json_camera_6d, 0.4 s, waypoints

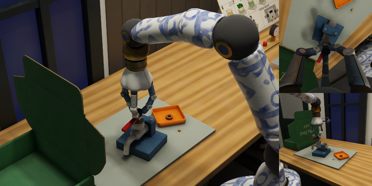R -6 52 1358, 2 84 55, 75 35 -56, 19, tips 0 -17 146, 16 9 146, -15 9 145. Base. Camera 957, -1 -83 -56
{"arm": {"position": [-0.006, 0.052, 1.358], "rotation": [0.658, -0.425, 0.621, 0.753, 0.348, -0.559], "gripper": 0.019, "thumb": [0.000, -0.017, 0.146], "index": [0.016, 0.009, 0.146], "middle": [-0.015, 0.009, 0.145]}, "base": [0.000, 0.000, 0.000]}

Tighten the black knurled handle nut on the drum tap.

{"arm": {"position": [-0.006, 0.051, 1.356], "rotation": [0.717, -0.392, 0.577, 0.697, 0.383, -0.607], "gripper": 0.020, "thumb": [0.000, -0.018, 0.146], "index": [0.018, 0.009, 0.147], "middle": [-0.016, 0.009, 0.146]}, "base": [0.000, 0.000, 0.000]}
